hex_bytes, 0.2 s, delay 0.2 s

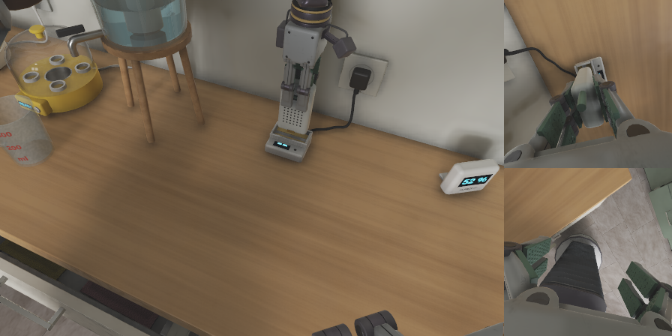R 87 281 -4, 0 100 0, 28 0 -96, 112. L 95 405 538, -1 100 -1, -41 -1 -91, 27. Camera 540, 1 76 65, 100 -1 0

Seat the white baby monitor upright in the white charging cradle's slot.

8008008008008008000027F47FE832800800800DB4
